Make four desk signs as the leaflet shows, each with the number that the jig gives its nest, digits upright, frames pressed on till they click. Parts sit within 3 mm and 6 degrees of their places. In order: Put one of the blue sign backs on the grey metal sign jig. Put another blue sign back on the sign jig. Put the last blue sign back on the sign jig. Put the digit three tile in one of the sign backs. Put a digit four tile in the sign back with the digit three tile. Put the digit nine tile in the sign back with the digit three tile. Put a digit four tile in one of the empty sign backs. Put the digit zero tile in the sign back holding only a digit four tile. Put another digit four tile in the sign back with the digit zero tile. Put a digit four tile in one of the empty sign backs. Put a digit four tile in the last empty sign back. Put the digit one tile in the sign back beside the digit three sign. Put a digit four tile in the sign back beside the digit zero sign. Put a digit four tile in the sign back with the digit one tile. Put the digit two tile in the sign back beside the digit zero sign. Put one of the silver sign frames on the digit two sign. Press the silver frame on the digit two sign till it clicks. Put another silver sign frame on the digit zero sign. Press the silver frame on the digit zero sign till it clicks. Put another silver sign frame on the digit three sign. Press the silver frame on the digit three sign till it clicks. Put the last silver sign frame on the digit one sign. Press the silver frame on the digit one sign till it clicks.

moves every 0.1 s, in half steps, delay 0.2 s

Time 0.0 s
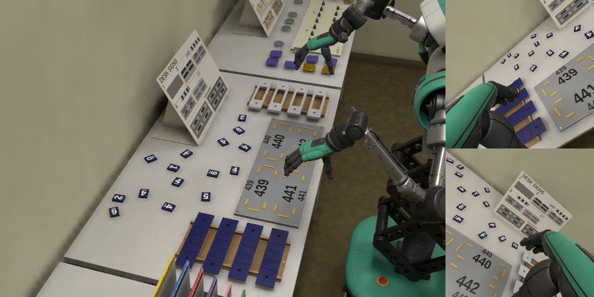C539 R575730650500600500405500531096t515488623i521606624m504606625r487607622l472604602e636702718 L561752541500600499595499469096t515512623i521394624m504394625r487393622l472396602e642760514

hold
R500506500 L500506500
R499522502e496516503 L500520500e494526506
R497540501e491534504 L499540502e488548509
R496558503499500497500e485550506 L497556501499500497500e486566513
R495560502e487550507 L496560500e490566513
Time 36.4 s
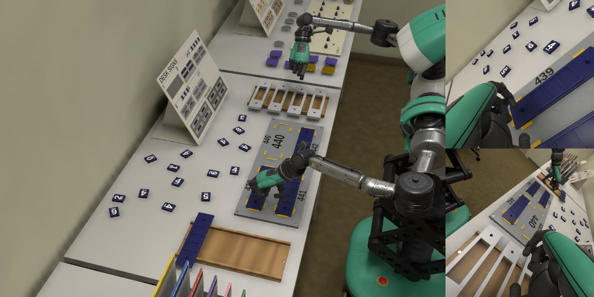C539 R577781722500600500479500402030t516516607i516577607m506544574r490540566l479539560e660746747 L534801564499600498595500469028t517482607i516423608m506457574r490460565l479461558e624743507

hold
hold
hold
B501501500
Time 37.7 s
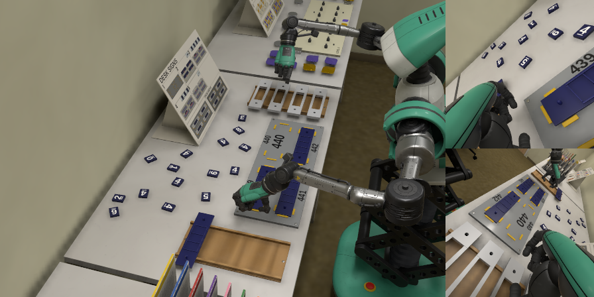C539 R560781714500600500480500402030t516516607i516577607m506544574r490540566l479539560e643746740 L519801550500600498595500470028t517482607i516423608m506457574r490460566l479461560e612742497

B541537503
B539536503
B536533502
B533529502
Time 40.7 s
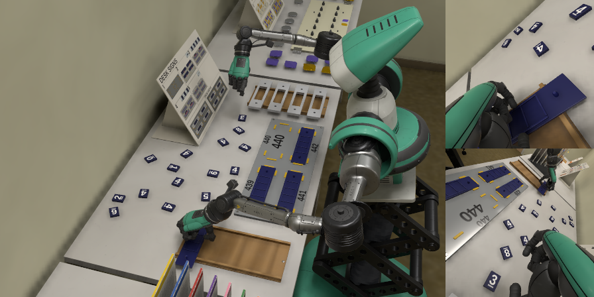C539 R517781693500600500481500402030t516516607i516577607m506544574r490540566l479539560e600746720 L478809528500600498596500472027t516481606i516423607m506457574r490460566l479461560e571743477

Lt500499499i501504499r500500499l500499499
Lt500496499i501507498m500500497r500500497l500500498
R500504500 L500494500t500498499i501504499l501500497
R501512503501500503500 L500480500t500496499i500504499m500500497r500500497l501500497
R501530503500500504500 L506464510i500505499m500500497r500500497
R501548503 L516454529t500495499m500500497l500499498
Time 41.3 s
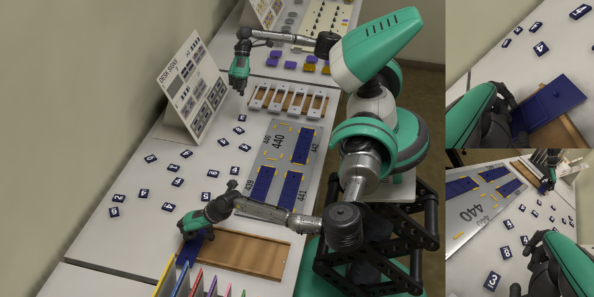C539 R517781693500600500481500402030t516516607i516577607m506544574r490540566l479539560e600746720 L478809528500600498596499472024t517480606i517425607m506457571r490460564l479461558e571743478

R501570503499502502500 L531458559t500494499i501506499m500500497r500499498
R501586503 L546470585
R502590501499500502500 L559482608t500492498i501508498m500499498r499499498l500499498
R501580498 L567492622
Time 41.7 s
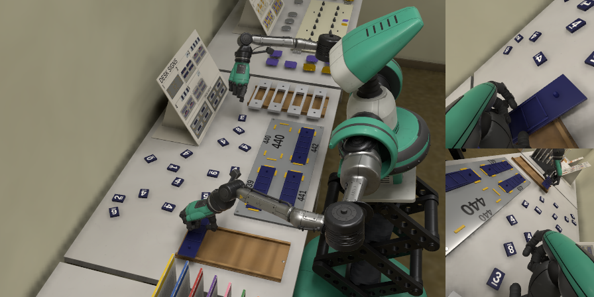C539 R517790694498600500481500402030t516516607i516577607m506544574r490540566l479539560e601749720 L482801534500600498596500472024t516480606i516425607m506457568r490459561l479460555e572742477

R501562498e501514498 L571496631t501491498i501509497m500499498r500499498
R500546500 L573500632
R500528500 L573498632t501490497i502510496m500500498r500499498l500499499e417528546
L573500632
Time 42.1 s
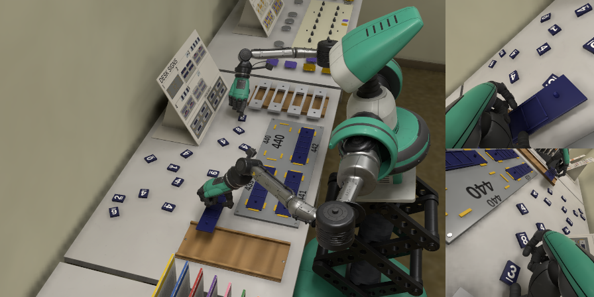C539 R517806694498600500481499402030t516516607i516577607m506544574r490540566l479539560e602755720 L494799557499600497596500472025t516480607i516425608m506456566r490458559l479459553e566744480

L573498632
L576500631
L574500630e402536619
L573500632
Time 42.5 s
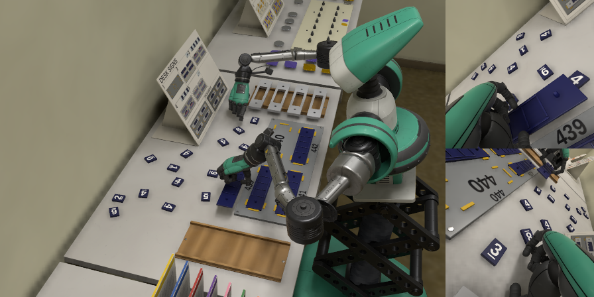C539 R517810694498600500481500402030t516516607i516577607m506544574r490540566l479539560e602755720 L511799586499600497596501472025t517480607i517425607m506456564r490458557l478458552e543753498

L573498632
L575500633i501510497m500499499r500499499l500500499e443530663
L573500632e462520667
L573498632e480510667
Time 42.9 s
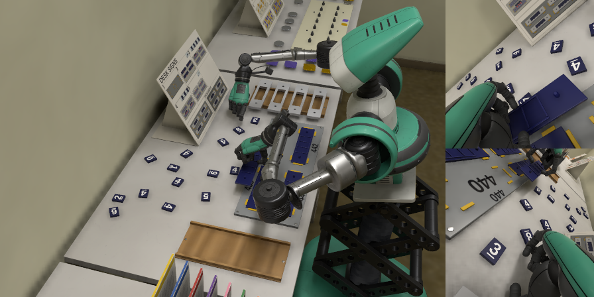C539 R517810694497600500481500402030t516516607i516577607m506544574r490540566l479539560e602755720 L524799609499600497596501472025t517480607i517425607m506456564r490458557l478458552e530759520

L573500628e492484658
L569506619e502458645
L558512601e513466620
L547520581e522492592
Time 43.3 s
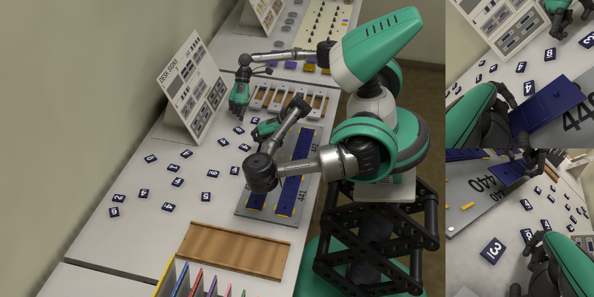C539 R517810694498600500481500402030t516516607i516577607m506544574r490540566l479539560e602755720 L539800635498600497596501472025t517480607i516425608m506455563r490457556l478458551e526760553

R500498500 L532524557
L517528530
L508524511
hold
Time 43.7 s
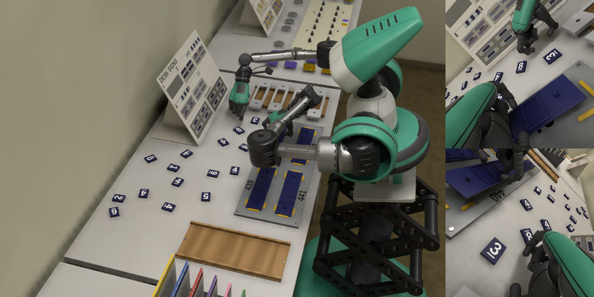C539 R517810694497600500481499402030t516516607i516577607m506544574r490540566l479539560e602755720 L548803652498600497596501472025t517480607i516425608m506455563r490457556l478458551e530757573

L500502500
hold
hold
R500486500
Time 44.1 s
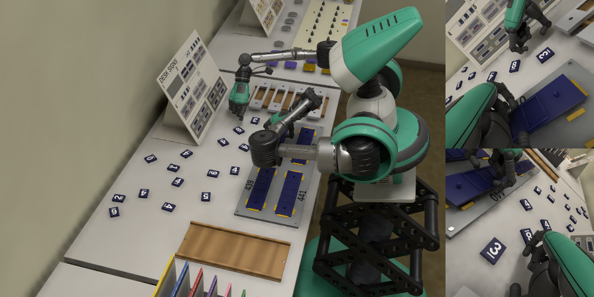C539 R517810694497600500481499402030t516516607i516577607m506544574r490540566l479539560e602755720 L549807653498600497596501472025t517480607i516425608m506455563r490457556l478458551e531758574

R505470498500502500500
R525460491500508500500
R548464483500512500500
R561490481500516500500
R559520480500516500500
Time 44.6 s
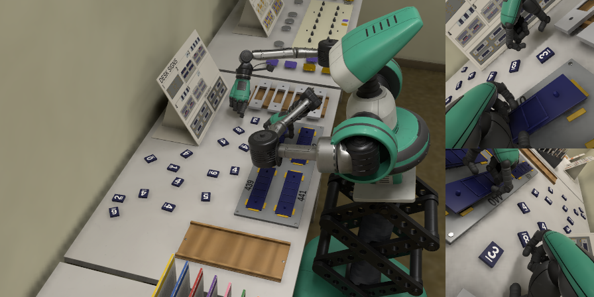C539 R519805693498600500479499402030t516516607i516577607m506544574r490540566l479539560e604754721 L549807653498600497596501472025t517480607i516425608m506455563r490457556l478458551e531758574

R540540486500512500500
R517536494 L500500500
R504522497
R500508500
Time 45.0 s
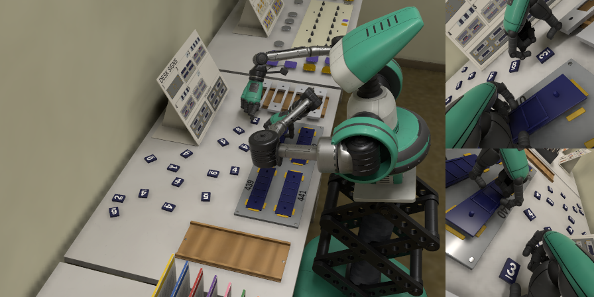C539 R529807690497600501469500405030t516516607i516577607m506544574r490540566l479539560e617752724 L549807653498600497596501472025t517480607i516425608m506455563r490457556l478458551e531758574

R500500500
hold
hold
R500506500 L501504498
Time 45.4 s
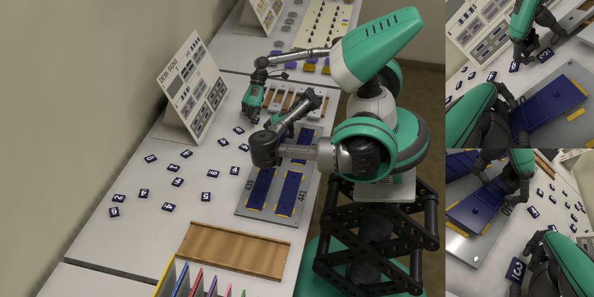C539 R529810690497600501468500405030t516516607i516577607m506544574r490540566l479539560e617753724 L549807653498600497596501472025t517480607i516425608m506455563r490457556l478458551e531758574

R501512498 L501510498
R501514498 L501512498
R501512498 L500510500
R500508500 L500510500
R500504500 L500512500
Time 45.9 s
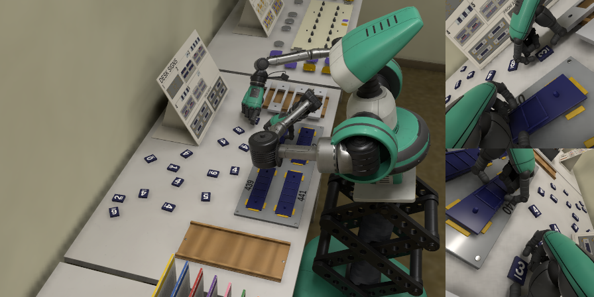C539 R529812689497600501468500405030t516516607i516577607m506544574r490540566l479539560e617754724 L549808653498600497596501472025t517480607i516425608m506455563r490457556l478458551e531759574

hold
hold
Rt500502499i500497500 L501504498500502500500t500492498i501508498
Rt501505499i501495500 Lt500497499i500503499
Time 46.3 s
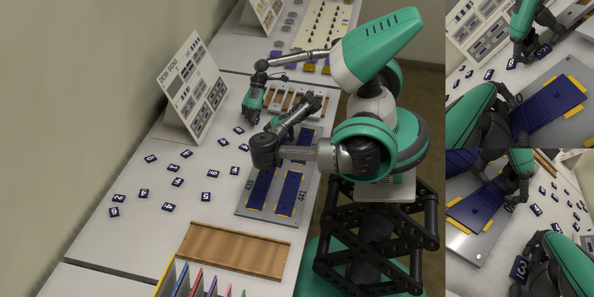C539 R529813689497600501468500405030t516516607i516577607m506544574r490540566l479539560e617754724 L549810653498600497596501472025t517480606i516425607m506455563r490457556l478458551e531760574

Rt501505500 Lt500501500i500499500
Rt501504500i501495500 Lt500502500
Rt500503500i500495500 Lt499502500i500498500
Lt498503500i499497501
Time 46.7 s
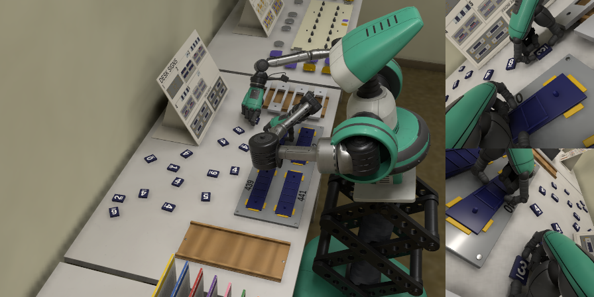C539 R529813689497600501468500405023t517521606i517573607m506544574r490540566l479539560e617754724 L549810653498600498596502471026t517480606i516425607m506455563r490457556l478458551e531760574

Rt500499500i500499500
Rt500502499i501497498m500500497r500501498l500500498 Lt500503501i500497502
Rt500502499i500498499r500500497 L500500500i500497502
Rt500504499i500496499m500500497l500500497 L500488500t501502500
R500498500t500504499m500500497r500500497 L496476495i499497502
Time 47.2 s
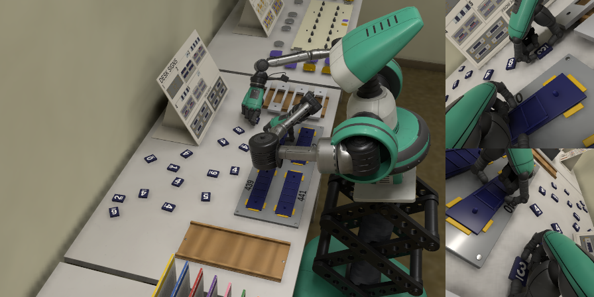C539 R529813689497600501468500405021t517521606i517570607m506544574r490540566l479539559e617754724 L549810653498600498596502471029t515483606i516423607m506455563r490457556l478458551e531760574

R500486500t500505499i501494499m500500497r500500497l500500498 L480466482i499499500m500501502r500501502l500501501
R500472496500502500500t500506498i501493498m500500497r500500497l500501498 L460464461i500502499m500502506r500502503l501502503e477476451
R500458475501510498500e505482503 L436472439500502500500m500502507r500503504l501502506e472474418
R502454451500522496500t500507498i501491497m500500497r500501498l501501498 L418482422m500501507r500501505e474478391
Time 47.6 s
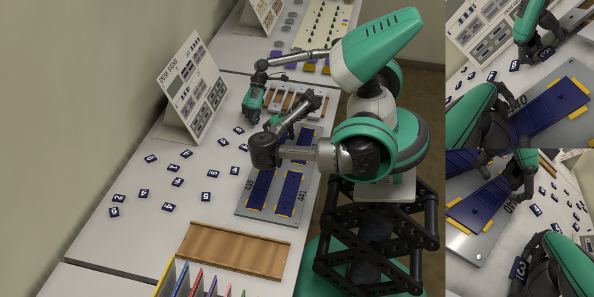C539 R529812689497600501469500405020t517522607i517570608m506544569r490540562l479539556e617754724 L548806652498600498596501471032t516484607i515420609m506455563r490457557l478458551e530759572

R503458417500536496500t501508498m500500497r500501498l500501498 L403490407500502500500i500500499m500500505e482482368
R504474390500548496500 L396496399500502500500t499500500r500500504l500500502e492484358
R504486369502556497500m500501498r499501498l500501498 L393498397500504500500m500499502r500500502l500500502e505484359
R504492361500562496500 L395500400r500500502e518486368
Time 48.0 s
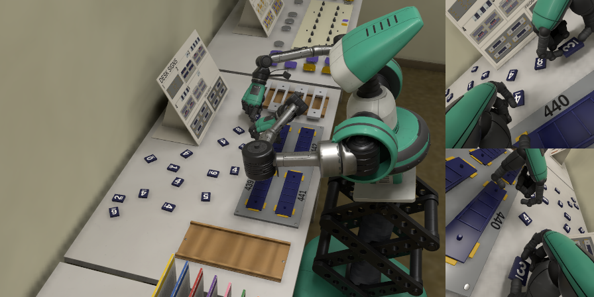C539 R529804681499600501456500410020t517522607i517570608m506544566r491541559l479541553e618751725 L532802638498600498595501470030t516484607i516422608m506457572r490459562l479461557e525754552

R505496356498564495500 L395498400500504500500m500500501r500500502e529488381
R505496356498566495500t500509497m500500499r500501499l500500499 L397498401e535486391
R504498353497568496500 L394502398500502500500e539486401
R502498352497568496500 L392500398500502500500e542486411
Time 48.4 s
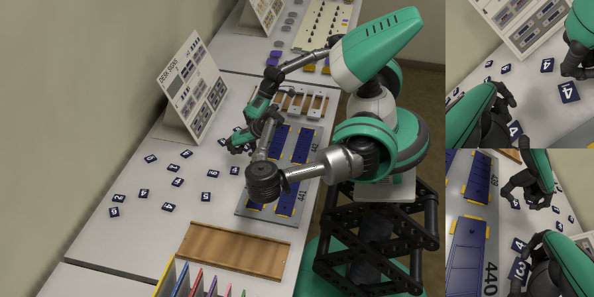C539 R530802653503600500424503435021t517522607i517570608m506545564r490542557l478542552e611751723 L511802618499600498595501467031t516484607i516422607m506456574r490459565l478461559e527751526

R503498351497568498500 L389500395500504500500e543488428
R503498351497568498500 L391500396
R504500358497566498500 L392500394499502502500
R505504368497562498500 L393500397499502502500
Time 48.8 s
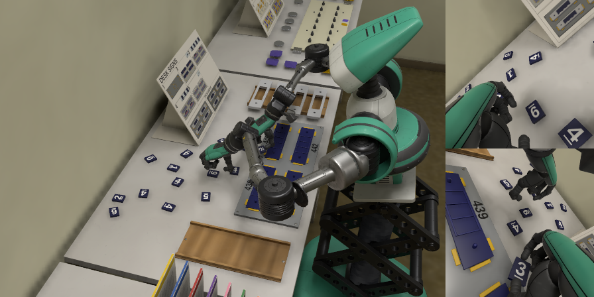C539 R530802624507600495404505474020t517522607i517570608m506545563r490542556l478542551e586757711 L490802598499600498594500465030t515484607i516422607m506456574r490459566l478461559e535749508

R505508388496552500500 L397502401
R505514409497542501500e453520382 L404508410500502500500
R504520440498528499500e475512422 L421518424
R501524466500516500500 L439526441499502502500
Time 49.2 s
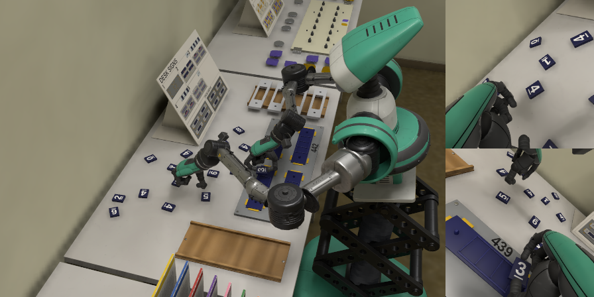C539 R531803596505599489401507515020t517522607i517570608m506545563r490542556l478542551e565764683 L468802578500600498593499464030t515484607i516422607m506456574r490459566l478461559e540748500

R501520487 L463532463
L482532483e498504503
L494520494
L498508499502500501500
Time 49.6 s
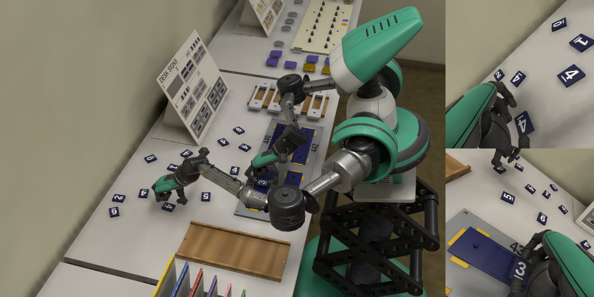C539 R531807588504599488404507529020t517522607i517570608m506545563r490542556l478542551e561766671 L455807565500600498593499462030t515484607i516422607m506456574r490459566l478461559e540749501

hold
hold
hold
R500494500495500502500
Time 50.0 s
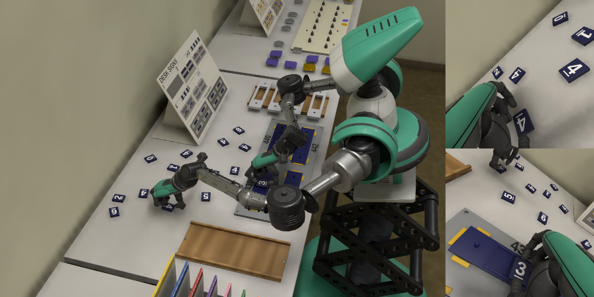C539 R531807588504599488404507528020t517522607i517570608m506545563r490542556l478542551e561766671 L454810565500600498593500462030t515484607i516422607m506456574r490459566l478461559e540750501

R500492500489500503500
R499494502480500507500
R499498502472500509500
R500500500466500511500
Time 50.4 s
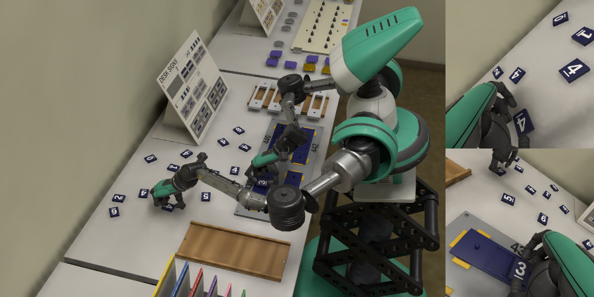C539 R531806587502599483404507528020t517522607i517570608m506545563r490542556l478542551e562766673 L454810565500600498593500462030t515484607i516422607m506456574r490459566l478461559e540750501

R500500500466500511500
R502500501474500510500
R502500501481500505500
R502500501489500503500
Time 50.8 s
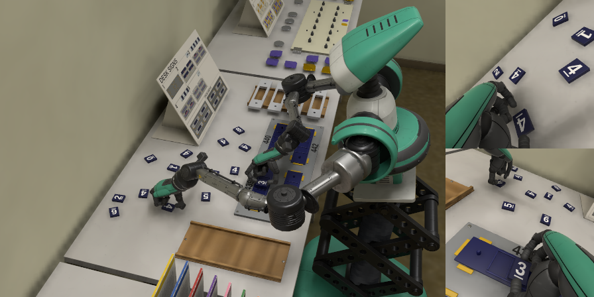C539 R530806587495593463404505527020t517522607i517570608m506545563r490542556l478542551e567771682 L454810565500600498593500462030t515484607i516422607m506456574r490459566l478461559e540750501

R500500500
R500500500
hold
hold
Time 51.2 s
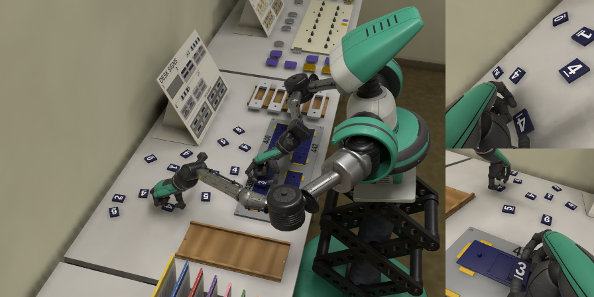C539 R530806587492590457404505526020t517522607i517570608m506545563r490542556l478542551e570773685 L454810565500600498593500462030t515484607i516422607m506456574r490459566l478461559e540750501

R500506500 L502504501
R500510500e498498499 L502510501
R499510502502500501500 L502514501
R495504504508500502500 L501514498
R498504503516500504500
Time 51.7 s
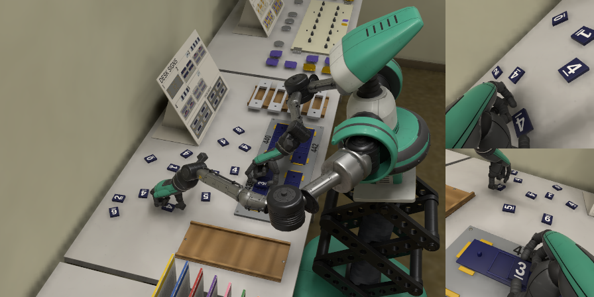C539 R530807587493590457404505526020t517522607i517570608m506545563r490542556l478542551e570773685 L454811565500600498593500462030t515484607i516422607m506456574r490459566l478461559e540750501

R500504500524500506500
R501502498518500505500 L500500500
hold
hold
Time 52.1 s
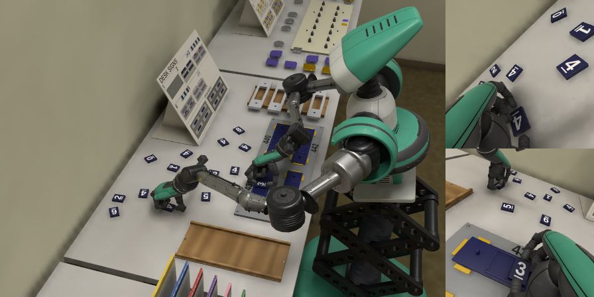C539 R530808587490593466404500527020t517522607i517570608m506545563r490542556l478542551e568772682 L454813565500600498593500462030t515484607i516422607m506456574r490459566l478461559e540751501

hold
Rt499508497i502491496r500501499
Rt499504498i501495498 Lt501495499i501505500
Rt501500500i500499500r500499500
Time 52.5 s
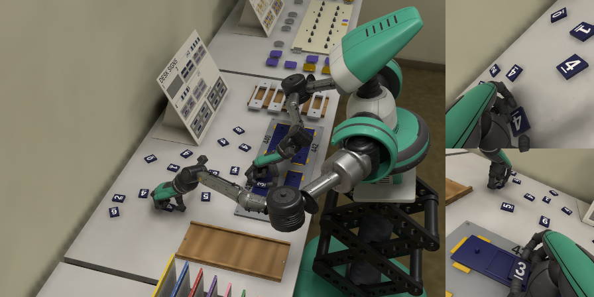C539 R530809587489594469404498527020t517522607i517570608m506545563r490542556l478542551e567771681 L454813565500600498593500462030t515484607i516422607m506456574r490459566l478461559e540751501

Rt500499500i500501500r500499501 Li501505500
Rt500498500i500502500 Lt500497500i500505500
Rt499497500i499503500 Lt500498500i500505500
Rt499494500i499507499m500499505r500499504l500499501 Lt500498500i500505500
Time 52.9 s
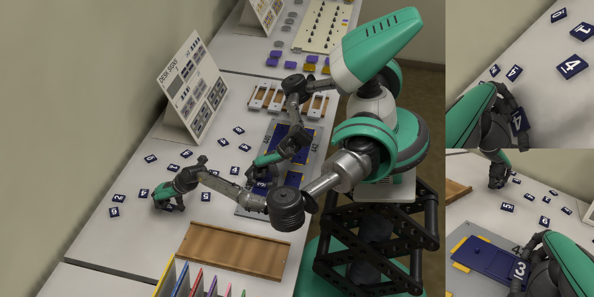C539 R530809587489594469404498527021t517522607i517570608m506545563r490542556l478542551e567771681 L454813565500600498593500462023t516480606i517427607m506456574r490459566l478461559e540751501

Rm500500506l501498505 Lt500501500i500501500
Rt499497500m500500506l500499504 Lt500497499i500503498m500500497r500500498l501500499
Rm500500506r500498503l500499503 Lt501493498i501506497r500500497l501500497
Rm500499505r500498503l500500502 Lm500500497
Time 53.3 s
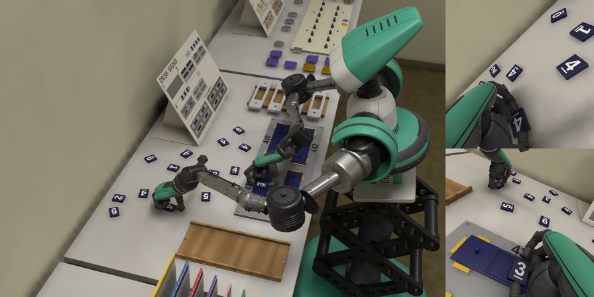C539 R530809587489594469404498527029t516516607i516577607m506544567r490541560l478540553e567771681 L454813565500600498593500462021t516479606i517430608m506456574r490459566l478461559e539751501

R500494500r500499503 L502492501t501492498i502509497m500500497r500500497l500500498
R500482500r500500502l501500502 L502482501m500500497r500500497l500500498
R488474505503500499500m500500501r500500502 L504468500499506502500m500500497l500499498
R470472513508500498500r500501502l500500502 L509458500499516502500m500500497r500500497l501499498
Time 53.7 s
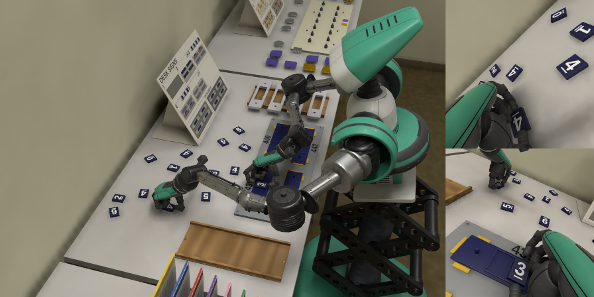C539 R530808587490594469404498527030t516515607i516578607m506543573r490539563l478540556e567771681 L454813565500600498593500462020t517478606i517430607m506456570r490460563l479460556e540751501

R445476524514500496500l500500502e488468500 L517458503500528500500
R424484533516502495500e487462499 L525466505501540498500m500500497r500499497l500499498
R404490540520502493500e484462496 L531478506501550498500
R391496547523502492500e482466488 L536486506500556500500
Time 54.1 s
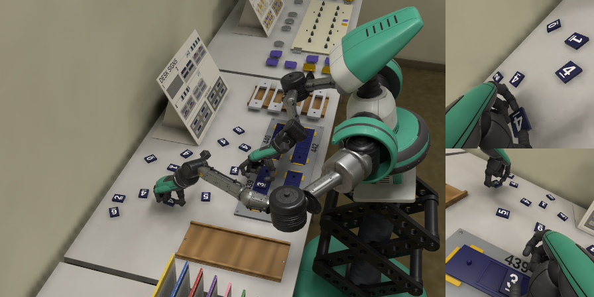C539 R524803590491596473404498526030t516515607i516578607m506543574r490540566l478539559e565768681 L456806565499600498588500453020t517478607i518430607m506456567r491460559l479459554e541749499

R389500548524502493500e483468481 L537492507500560500500m500499498r499499498l500499498
R397506546522502494500e484474475 L539496508501564498500
R415516537519500495500 L539498508501564498500
R433526529516500495500 L542500507501564498500
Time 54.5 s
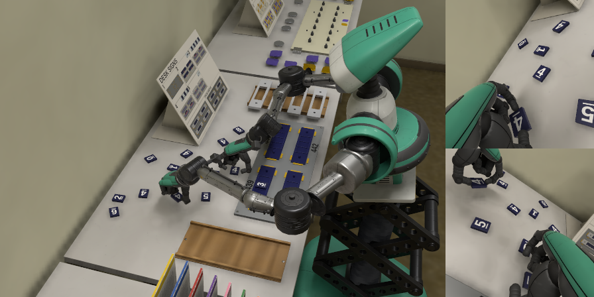C539 R504803600496599488404500528030t516515607i516578607m506543574r490540566l479539559e562760679 L463802566498600498565500424020t517478607i518430607m506456564r490458557l479458552e543748496

R455532519 L537500507501560498500
R478532511504502500500 L535500508501556498500
R495524504 L530502508499548497500
L527500506499540497500
